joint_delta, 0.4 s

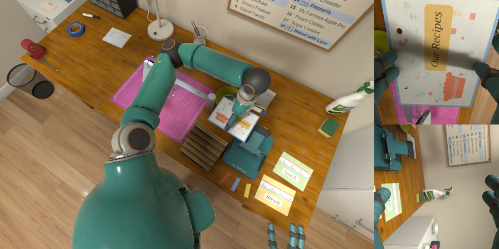R joints 32 83 -45 132 22 7 55, 397 -120 284, 47 87 -15, 17 8 98, 120, tips 0 -69 145, 12 68 146, -12 68 147. L joints 67 75 -37 117 98 -107 98, 382 280 298, -1 0 -100, -77 -64 1, 99, tips 0 59 146, 12 -57 146, -12 -57 147. Torso joints 485. Base. Camera 142 65 948, 8 34 -94, 96 -27 -1

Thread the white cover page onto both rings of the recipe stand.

R500502499497500505501500i500500500m500500501 L504495497497498497502486t500492501i500508501m500506501 B436538573
